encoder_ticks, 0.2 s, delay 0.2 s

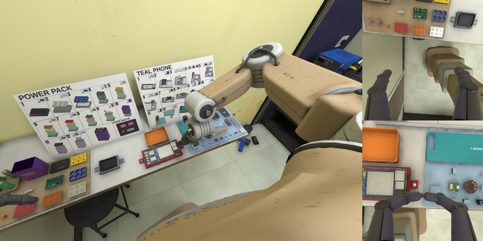R joints 83 32 -115 117 -67 -39 -90, 367 -240 47, 34 -5 -94, -14 -99 0, 4, tips 0 -11 130, 0 10 131. L joints 132 43 -128 124 -67 19 -105, 329 308 235, 0 0 -100, 0 -100 0, 126, tips 0 75 146, 0 -74 147. Torso joints 553. Base. Head -30 50. Camera 85 -39 618, 55 -33 -77, -51 -86 0
2994,2411,741,3376,1290,1610,1028,4,0,-11,130,0,10,131,3546,2542,586,3463,1282,2265,852,126,0,75,146,0,-74,147,553,0,0,2048,1702,2614

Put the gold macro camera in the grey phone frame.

2969,2145,793,3164,1222,1679,1116,0,0,-9,129,0,7,129,3547,2543,586,3464,1283,2265,852,126,0,75,146,0,-74,147,553,0,0,2048,1702,2614
